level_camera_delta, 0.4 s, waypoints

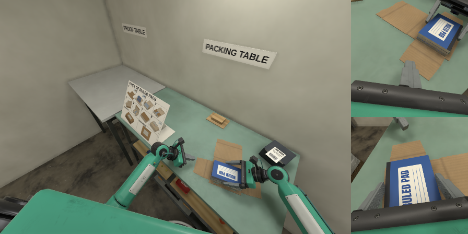R 269 657 267, -76 58 29, 37 1 93, 104. L 94 644 342, 81 57 11, 14 0 -99, 0. Base. Camera 1592, 0 69 72, 100 0 0

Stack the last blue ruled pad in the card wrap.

R501500500500500500506 L500500500 B500500500
